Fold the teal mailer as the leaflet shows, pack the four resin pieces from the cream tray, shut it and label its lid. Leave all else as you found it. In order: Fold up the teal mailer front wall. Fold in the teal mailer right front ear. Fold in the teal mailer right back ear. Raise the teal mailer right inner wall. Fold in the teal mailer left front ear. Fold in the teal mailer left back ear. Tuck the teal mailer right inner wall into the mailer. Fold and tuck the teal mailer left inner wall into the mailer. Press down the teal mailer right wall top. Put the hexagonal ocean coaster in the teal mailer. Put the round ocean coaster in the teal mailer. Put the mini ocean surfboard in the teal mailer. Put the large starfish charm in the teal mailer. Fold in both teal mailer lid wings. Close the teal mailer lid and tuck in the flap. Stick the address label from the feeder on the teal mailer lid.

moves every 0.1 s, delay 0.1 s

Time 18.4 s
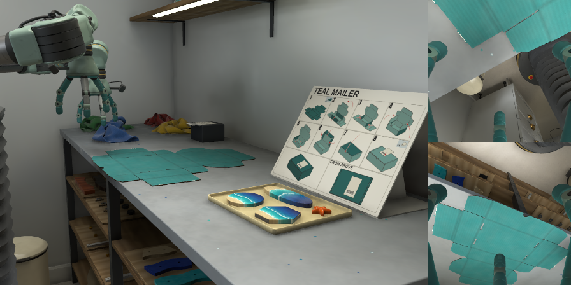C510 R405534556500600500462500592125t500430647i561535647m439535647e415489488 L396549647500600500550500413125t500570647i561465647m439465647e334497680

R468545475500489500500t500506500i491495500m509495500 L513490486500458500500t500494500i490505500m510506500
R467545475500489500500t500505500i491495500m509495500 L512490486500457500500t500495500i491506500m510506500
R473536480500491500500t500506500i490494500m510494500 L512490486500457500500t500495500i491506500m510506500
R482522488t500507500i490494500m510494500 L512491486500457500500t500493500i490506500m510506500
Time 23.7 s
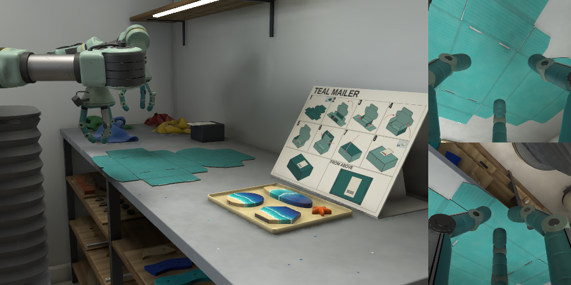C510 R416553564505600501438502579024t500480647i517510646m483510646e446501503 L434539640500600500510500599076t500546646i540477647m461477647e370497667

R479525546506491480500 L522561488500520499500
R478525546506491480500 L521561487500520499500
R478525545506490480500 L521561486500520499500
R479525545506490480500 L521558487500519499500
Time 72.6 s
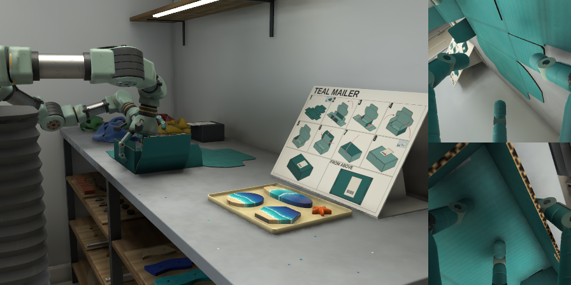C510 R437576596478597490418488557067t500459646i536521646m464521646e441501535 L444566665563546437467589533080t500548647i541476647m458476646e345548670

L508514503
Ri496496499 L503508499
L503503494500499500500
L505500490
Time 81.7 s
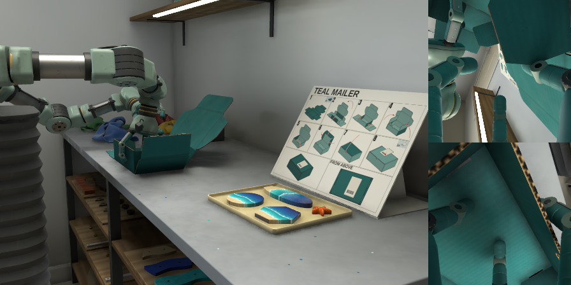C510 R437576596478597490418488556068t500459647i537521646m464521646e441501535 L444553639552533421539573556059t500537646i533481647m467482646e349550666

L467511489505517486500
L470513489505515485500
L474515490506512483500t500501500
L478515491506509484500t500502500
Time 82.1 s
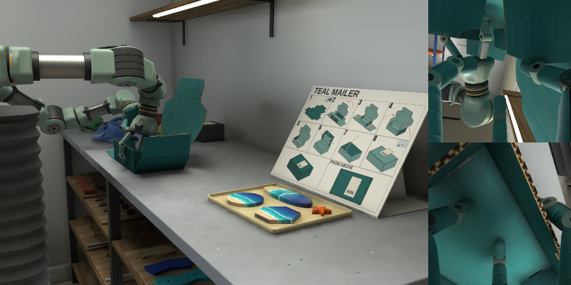C510 R437576596478597490418488556068t500458646i536521646m464521646e441501535 L435555636544530415558563552058t500536646i533481647m467482646e344552668

L486512494505505488500t500503500
R499510498
R497500495 Lt500503501
R494488493t500490501i499499500m477509501 L500503500t500503501
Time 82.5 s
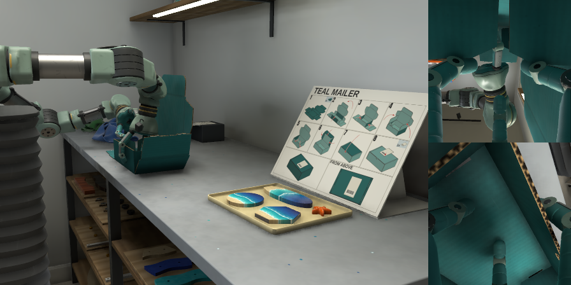C510 R437576596478597490418488556068t500458646i536521646m463521646e441501535 L430558634542529414569551552058t500536646i533481647m467482646e339555668

R491471490m477510500 Lt500504501
R489456490t500498500i501501500
R487445489t500504499i503502500m508498499 Lt500507501i501501500
R490443489t500505499i504502500m517494499
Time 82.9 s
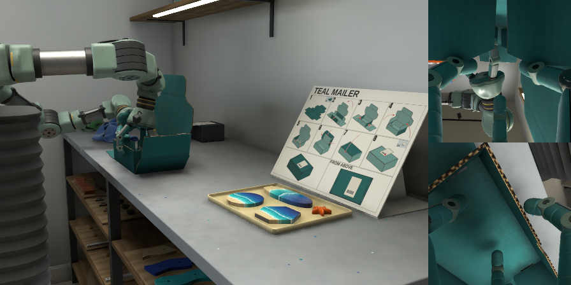C510 R435568594477597489418487556089t500450647i536520646m441530647e442497532 L431558635542529414569551551057t500535646i532480647m467482646e339555668

R501441487i503502500m517494499 Lt500507501
R515440485501502501500m510496500 Lt500507501
R526441480507508503500
R533446473513515505500
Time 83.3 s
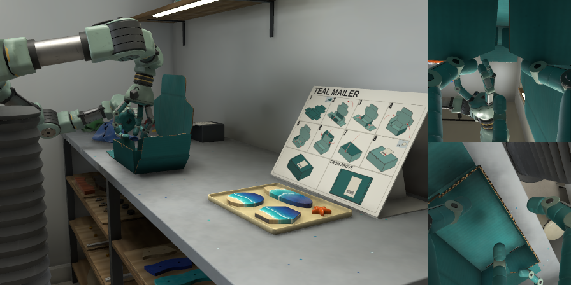C510 R436549590477597490419487557076t500454646i539522646m459523646e442485527 L430558635542529414569551551059t500537646i532480647m467482646e339555668

R538458462519521506500
R541472452521524507500m501500500 L501503499500500501500i502502499
R542486445522525507500 Lt500507502i502502500
R542494442523526508500 L501503499
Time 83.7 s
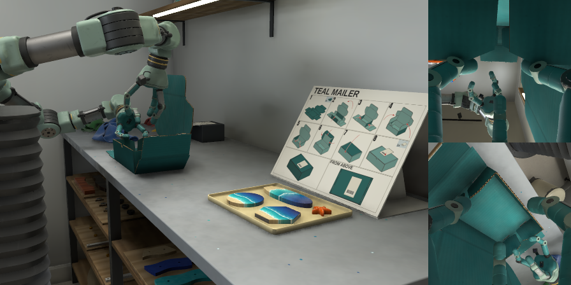C510 R447536579471595515434469569075t500454646i539522646m460523647e444481506 L430558635542529414569551551059t500537646i532481646m467482646e339555668

R542499441523526508500 Li502501500
R542504442523526508500 Lt500507501i502501500
R540515447522525507500
R537528456522525507500
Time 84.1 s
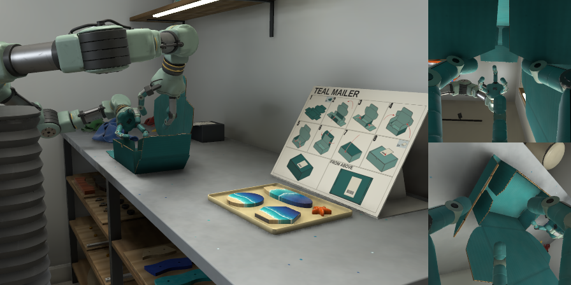C510 R461536561472584546459446573075t500454646i539522646m461523647e442492478 L430558634542529414569551551060t500538647i533481646m467482646e339555668

R530545471519523506500 Lt500507500
R522556486516519505500
R511559498510512503500
R503553504
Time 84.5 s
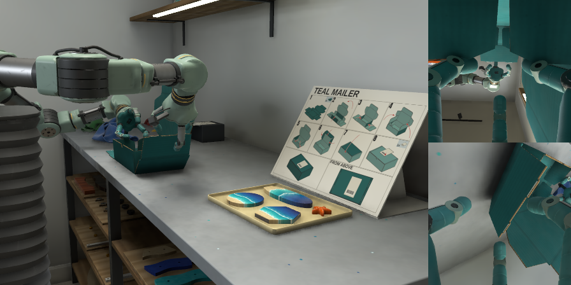C510 R471550553480571568480429568075t500454646i539522646m461523647e435505462 L431558634542529414569551551060t500538647i533481646m467482646e339555668

R499536505
R498518504501501500500 Li502500501
hold
hold
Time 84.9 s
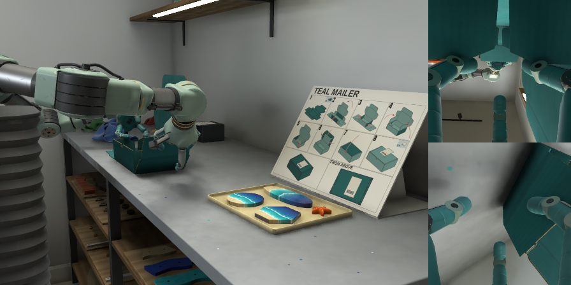C510 R472561554482568571483427566075t500454646i539522646m461523647e434513461 L431558634542529414569551551060t500538646i533481647m467482646e339555668

R498499500
hold
R499509506501498500500
R499524516503496501500t500499500i501501500m499500500
R495527527508492502500t500498500i503502500m498501500
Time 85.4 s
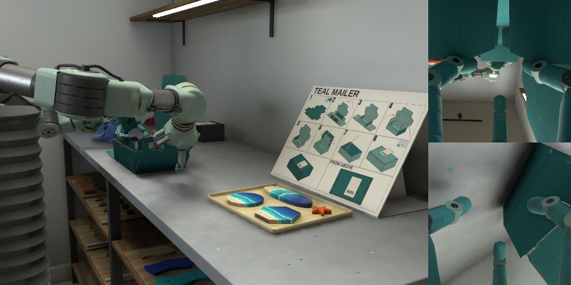C510 R472564555481567572482426565075t500454646i539523646m461523647e435515462 L430558634542529414569551551060t500538646i533481647m467482646e339555668

R488517535513488504500t500499500i501501500m499500500 Lt500506501
R481498539515486505500t500496500i505502500m496502500
R477483541513486505500t500499500i501500500m499501500
R476476542510489504500t500494500i506503500m494503500 Li501501499
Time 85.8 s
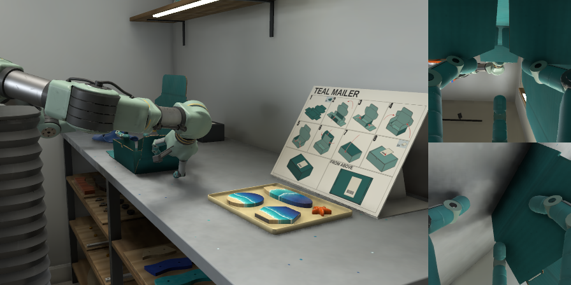C510 R467567567468555577478417551081t500451646i542524646m458524647e437522472 L431558634542529414569551551060t500538646i533481647m467482646e339555668

R477475542506493503500t500499500i502502501m499501500
R479476539t500493500i509506500m494504500e508495521
R482479534i508506500e507493517
R485482528501500500500i508505500e506493514
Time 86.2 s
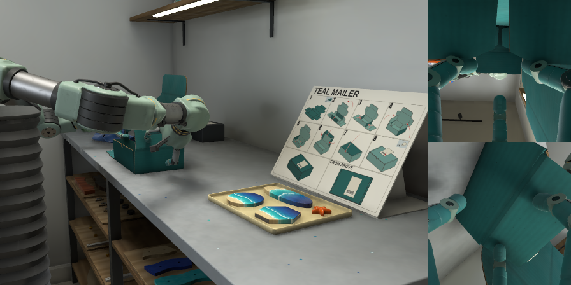C510 R460559579462550577478414545094t500445647i549528647m453527647e440521478 L431558634542529414569551551060t500538646i533481646m467482646e339555668

R488487522t500499500i501501500m498501500
R490491518497500498500i498498500
R492496515492500496500t500501500i499500500
R493499513486500493500i499499500m501500500 Li502501501
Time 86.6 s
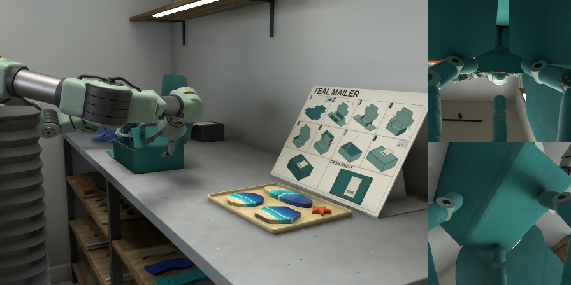C510 R457556585462552577477414546097t500444646i550529647m452527647e441520481 L431558634542529414569551551060t500538646i533481646m467482646e339555668

R494501511482500491500t500508500i492495500m509495500
R494504510480500490500t500515499i482489499m519490498
R494508510478500489500t500524496i470483494m531483493
R495512509477500489500t500497500i501501500m497502500
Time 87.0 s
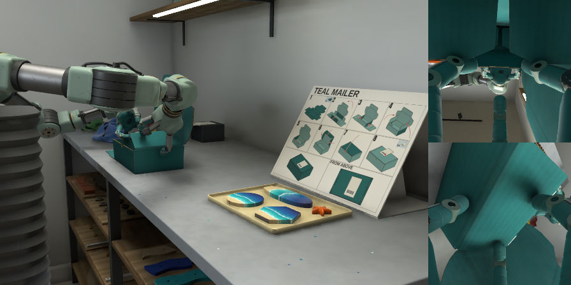C510 R456558589469571564469429563065t500456646i535521646m468519645e444510487 L431558634542529414569551551060t500538647i533481647m467482646e339555668

R495514509477500489500t500495501i506503501m490505502
R496516508477500489500t500488502i517509503m479511503 Lt500506501
R496518506478500489500t500500501i508504501m488505501
R498517504480500489500t500502500i506502500m492503500
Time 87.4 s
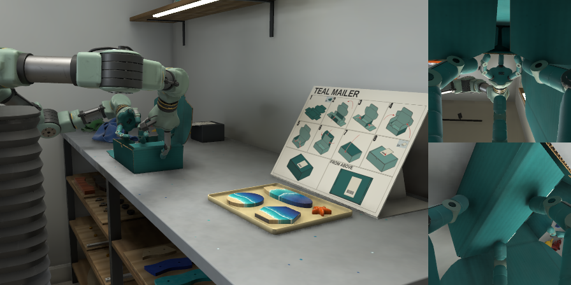C510 R455563591478587544461451578085t500450647i543526647m456526647e446502498 L431558635542529414569551551060t500539647i533481647m467482646e339555668

R498517502482500490500t500500499i504501500m495502500
R500514500485500492500t500504500i498497500m503498500 Lt500505501i502500500
R500513498488500494500t500505500i496496500m509495500
R501510497492500496500t500505500i490493500m510495500
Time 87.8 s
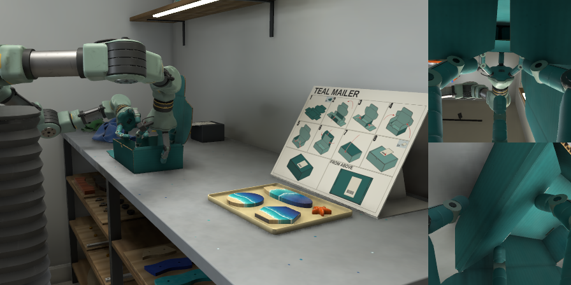C510 R455568591487595527458470585083t500455647i545526647m455526647e446497508 L430558635542529414569551551060t500538647i532481647m467482646e339555668

R501509497495500497500t500501500i499499500m501500500
R501508497497500498500t500510498i489494498m510494498
R501507497498500498500t500521495i478487494m522487494
R500506496498500499500t500522494i474484492m525485492
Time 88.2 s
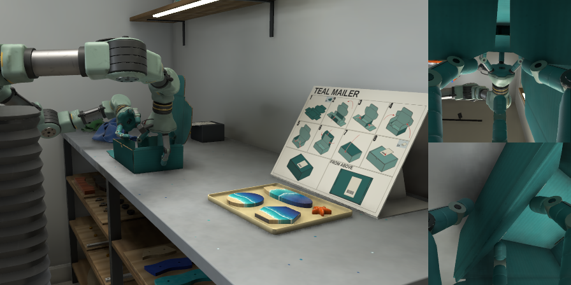C510 R455571590489597523457475587059t500466645i534521645m467520645e446497510 L430558635542529414569551551060t500538647i532481647m467482646e339555668

R501506496t500524492i471482488m529483488
R500504497499500500500t500520493m520488491
R500504498t500520494i487491495m513491495
R500503498i494492499m505492499 Lt500505500i503500500
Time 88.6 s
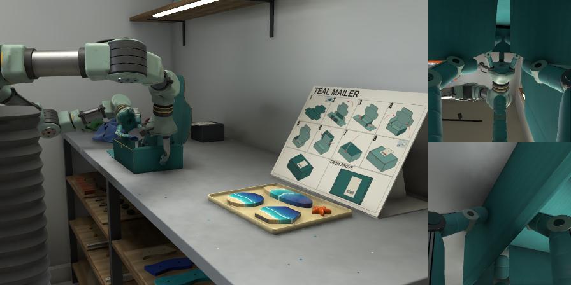C510 R456573588490597521457476587018t500478643i510510638m490510638e446498510 L431558634542529414569551551060t500539647i532481647m467482646e339555668

R500504498t500512497i502495502m497495502
R499505498i502495501m497495501 Lt500504500
R499506498500500500500t500505498i507497502m493497502
R500506498499500500500t500508497i503494500m497494500
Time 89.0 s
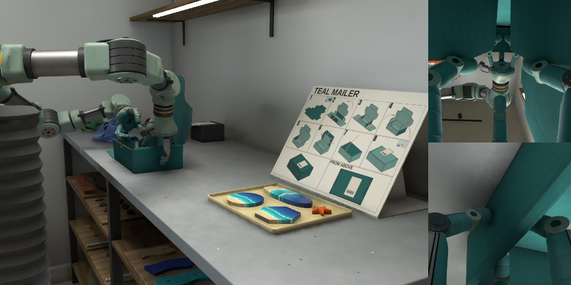C510 R456573588490597521457477587017t500480643i510510640m490510640e446498509 L430558634542529414569551551060t500539647i533481646m467482646e339555668

R500506498
R500506497498500499500t500514494i492488494m508488494 Lt500504501i503501501
R500506497497500499500t500517492i488486491m512486491
R500505497496500498500t500520491i484484489m515484489
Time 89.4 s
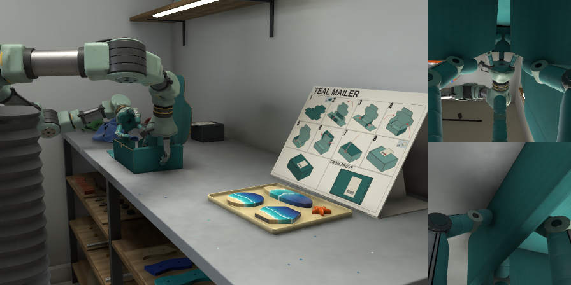C510 R457574587491598520457478588015t500483642i511510640m490510640e446498509 L430558635542529414569551551060t500539647i533481647m467482646e339555668

R500504497496500498500
R500504497496500498500 Li503501500
R500503497496500498500i489486490 Lt500503500
hold
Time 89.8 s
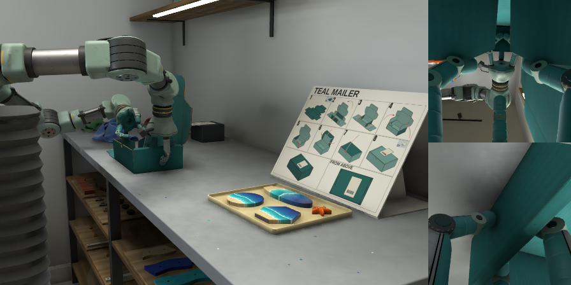C510 R457574586494599514456484589007t500487641i507508639m492508639e446496512 L430558635542529414569551551060t500538647i533481647m467482646e339555668

R500504498498500500500
R500504497499500500500
Lt500504501i504501500
hold
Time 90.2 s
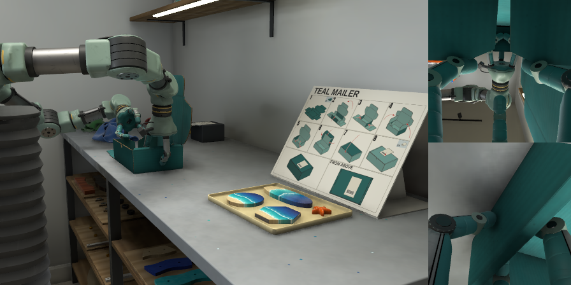C510 R457574586495599513456486589007t500488641i507508639m493508639e446496513 L430558635542529414569551551060t500538646i533481647m467482646e339555668

hold
L501496499t500506501i506500500m498499500
L500486497t500498500i499503500m503502500
L498470489500499501500t500495500i496503500m504502500e504497500
L495458476500498502500t500494499i495501500
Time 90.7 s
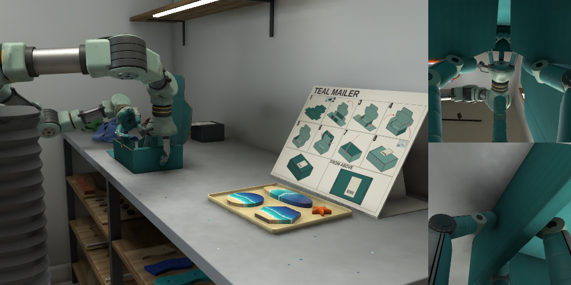C510 R457574586495599512456487589006t500488641i507508639m493508639e446496513 L430557635542529414569552551062t500540647i535482647m467481646e339555668

L491463457501493506500t500494500i495501500m504502500
L490477441502487510500t500495500i495502500m504502500
L491490430502483514500t500495500m504502500
L495497426502480515500t500495500i496502500m504502500e507523474
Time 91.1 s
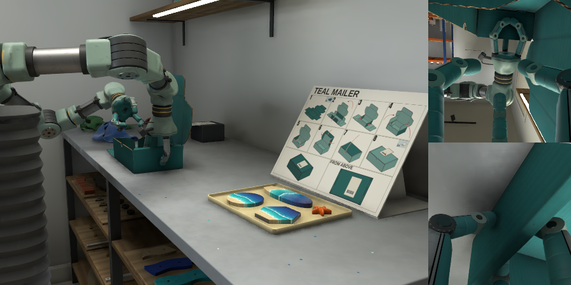C510 R457574586495599512456487589006t500488641i506508639m493508639e446495513 L429547624545533417562554556049t500532647i528484647m472484646e338557667

L504501426502480515500t500495500i496502500m504502500e520519470
L513503428502479515500t500495500i496502500m504502500e533513465
L522506430502479515500t500495500i496502500m504502500
L527508432502480515500t500495500i496503500m504502500
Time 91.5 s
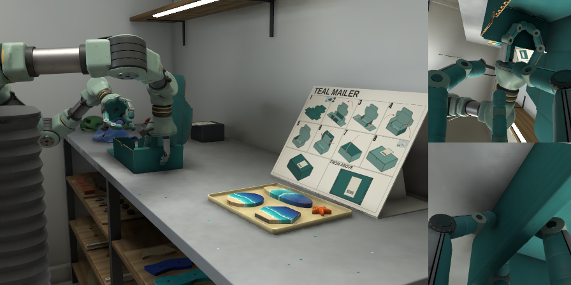C510 R457574586495599512456487589006t500488641i506508639m493508639e446495513 L430548599557545431536562570036t500525647i523487647m477487646e346564655

L529515435502483512500t500495500i496503500m504502500
L528520441502487510500t500495500i496503500m504502500
L519518459t500495500i496502500m504502500
L510510478t500495500i495502500m504503500
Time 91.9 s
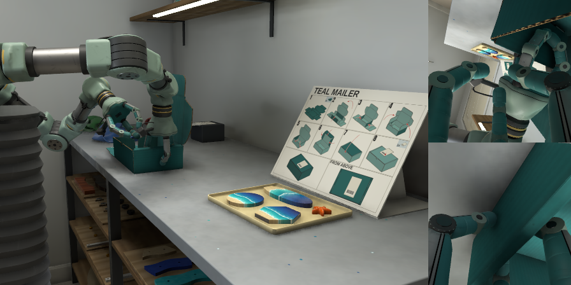C510 R457575586495599513456486589006t500488641i506508639m493508639e446495513 L438552581561554442516564575026t500520647i519489647m481489646e357564644

R499503499t500514493m511486490 Lt500495500i495502500m504503500
Lt500495500i495503500m504503500
Lt500495500i495503500m504502500
Lt500495500i495503500m504502500
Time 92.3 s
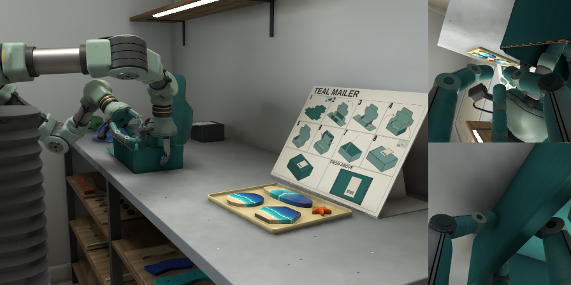C510 R457574586495599513456486589006t500488641i506508639m493508639e446495513 L441555575562556444512563576013t500513647i513492647m486492646e360565640

Lt500495500i495503500m504502500
L500500499t500495500i495503500m504503500
L500506500t500495500i495503500m504503500
L500512500i495503500m504503500
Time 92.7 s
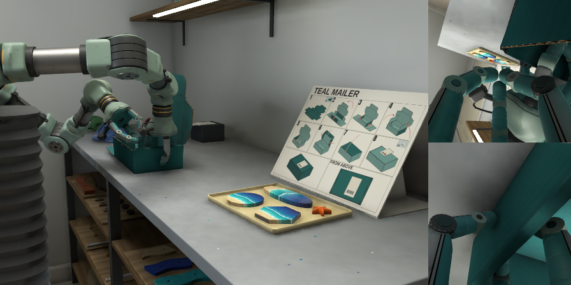C510 R457574586495599512456486589006t500488642i506508639m493508639e446495513 L441555575561556444512563576002t500507647i508495647m491495647e359565640

L499517500i496503499m505503500
L499518500i496503498m502501499
L499517500t500494497i493505496m505503497
L499517500t500495498
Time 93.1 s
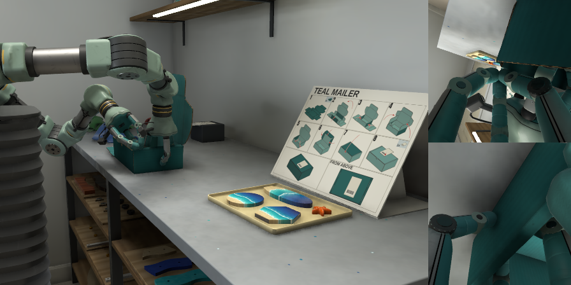C510 R457574586495599512456487589005t500488642i506507639m493507639e446495513 L441559575562555444512563576000t500505647i507495648m492495648e357568639

L498519499t500492496i487509492m511508493
L498520499t500490494i482513487m517512489
R499504501 L498520498t500492494
R498504502 Lt500494495m516513488
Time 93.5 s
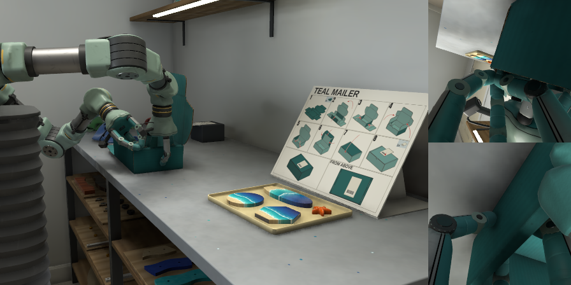C510 R457575586495599512456487589005t500488642i506507639m493507639e446496513 L442561576563554444514563577000t500498644i505491648m493491648e355569638

Lt500495495i483516486
Lt500496496i483515487
L496518497m515513488
L496518497t500497497i484514488m515513489
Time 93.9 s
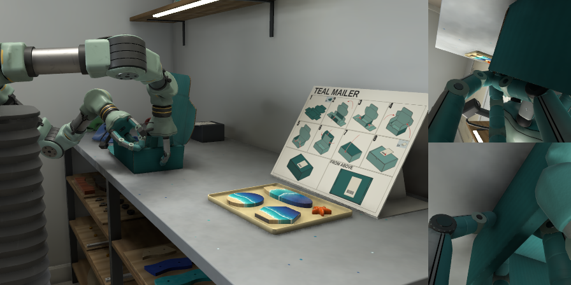C510 R457575586495599512456487589005t500488642i506507639m493507639e446496513 L442561576563554445514563577000t500498642i505490648m493491647e355569638

Lt500497497
L496518496t500498497m514512490
Li485514488
Rt500515492i488490491m512490491 Lt500499498i485513488
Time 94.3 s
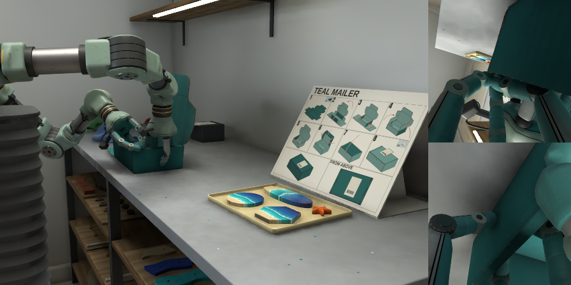C510 R457575586495599512456487589006t500488641i507507639m493507639e446496513 L442562576563554445514563577001t500497640i505490647m493491646e355569638

Li485513489m514511490
Lt500500499
Li486513489
L496510496m513511490
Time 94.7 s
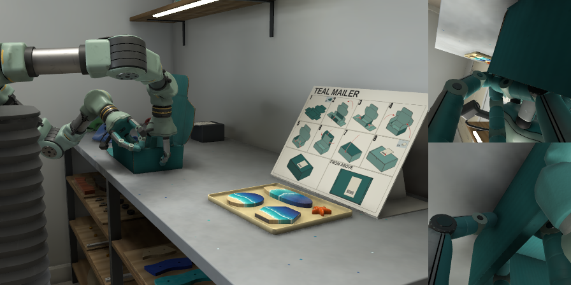C510 R457575586495599512456487589006t500489641i506508640m493509640e446496513 L442562576563554445513563577001t500497639i505490647m493491646e355569638

L496499496m513511491
L495487496t500503500i488509491m511509492
Rt500513494i488488490m512487490 L494477497t500510503i497503497m503504498
R498502501500500500500t500507497i494493495m506493495 L490469501t500521504i511495501m490496501
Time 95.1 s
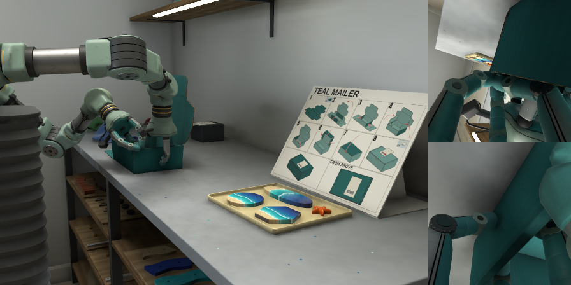C510 R457575586495599512456487589006t500489640i506509640m494509640e446496513 L441561575561556444512563577000t500501640i505493646m493493645e357567639

R499502500498501499500t500499500i500499500m500499500 L485465507t500531505i523487503m479488503
R498502501497501499500t500498500i501500500m499500500 L478471519500499502500t500518503i516492503m486492503
R498501502496501498500t500497500i502501500m498501500 L473480536500499505500t500514501i516493501m486492501
R497500504496500498500t500499500i501500500m499500500 L472488552501498509500t500514501i515493500m486492500
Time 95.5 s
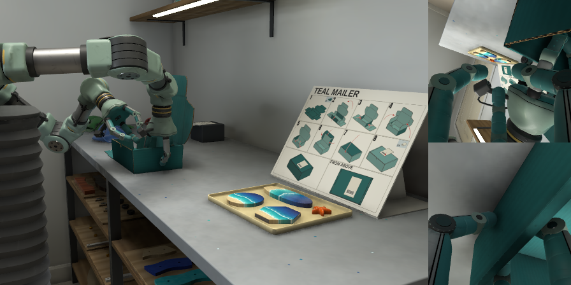C510 R457575586496599510457489589009t500487641i507510640m493510640e446495515 L437551578561557445511563577039t500528645i522484649m477485648e358563645

R496499505495500498500t500499500i502500500m498500500 L472493561501497513500t500520501i519491499m481490499
R496499505495500498500t500489503i511504503m488504503 L475495565502497516500i514493499m486493499
R496499504495500498500t500483505i515505505m485505505 L478496566502496517500
R497499504496500497500t500484505i515505505m485505505 L481497567502496518500t500502500i502499499
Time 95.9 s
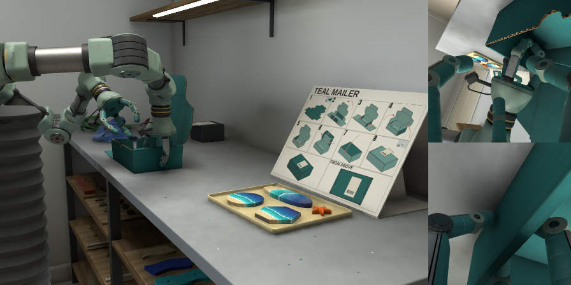C510 R456576588498600505457495590021t500480643i513512642m487512642e445494520 L428549598554565447500563578077t500547646i540476648m460476647e351555660

R497498504496500497500t500489502i513505503m488504503 L483498567501496518500t500500501
R497499504496500497500t500492501i511504502m490504502 L484498568501496518500t500499501i500501500m500501500
R497499504495500498500i508504501m492504501 L484499568502496518500i500501500m501501500
R497501504496500498500t500494500i508504501m492504501 L487501568502496518500
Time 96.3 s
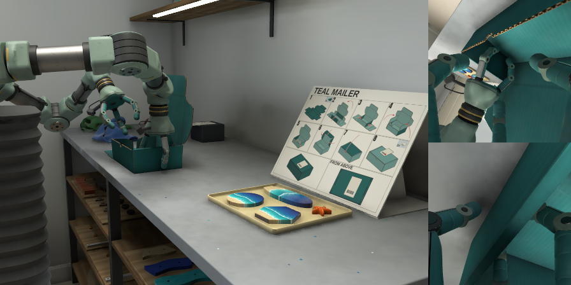C510 R456576589501600500456500590052t500465646i529517646m472517646e444493524 L422549620543576451484560578079t500547646i541476647m459476647e345545672

R496503504 L492507567502496518500t500499500i499501499
R497506503t500494500i506503500m494503500 L497515565502496517500
R497508503 L502522562502496516500
R498508502i503501500 L505533551502497513500
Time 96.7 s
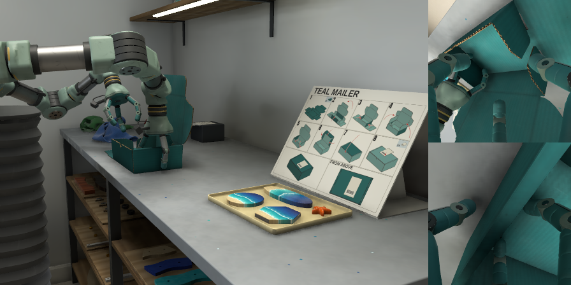C510 R455577591502600497456504590067t500458646i536521646m464521647e443494527 L420552641529584454469554578077t500546646i540477646m459476647e341535679

R497508502500500500500 L508546534
R497509502i501502501 L509548513
Rm498502501 L511537493e510521486
Ri501505502 L513520480
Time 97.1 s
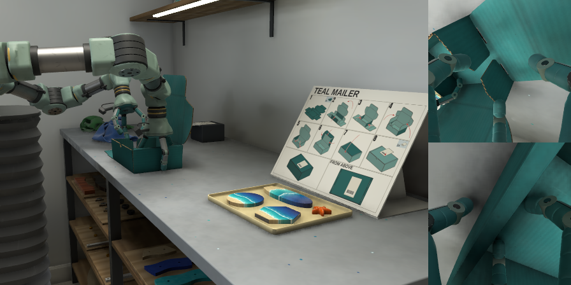C510 R455578592502600498457503590068t500457646i537519645m463519646e443494528 L422564652522586455463550578077t500546646i540477646m459476647e342535679

R499508499i502506502m498505501 L514508474
Ri502507502m497506502 L511502478
Ri502508503 L507500486
Ri502508503m496506502 L498496503495497497500t500501500i501500500
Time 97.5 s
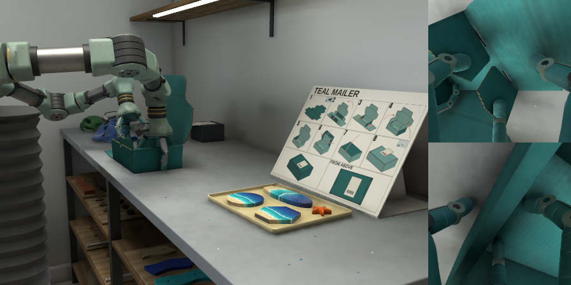C510 R455578592501600498457502590068t500457646i537518645m464519646e443495528 L426570646522587455463550578077t500546646i540477646m460477647e346540675

Ri502509503m496507502 L488489525487491491500
Rm495507502 L479483545479485485500
Ri502509502 L474479557475481482500
Ri502510502m494507502 L472483561473480481500
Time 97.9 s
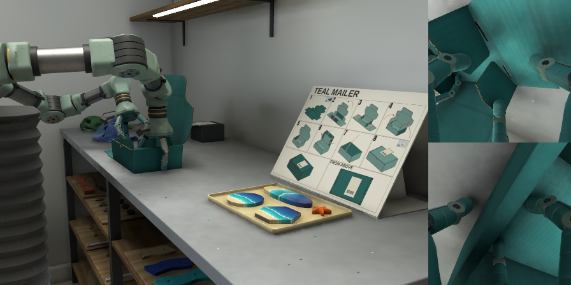C510 R455578591501600498457502590069t500457646i537520646m464520646e443494528 L424567650532580448461560569077t500547646i540477646m460477647e339543676

Ri503510502 L471490562473479480500e448530495
L474497552477483483500e460527491
R498509499i504509502m494506501 L483500533485489489500
L492500515
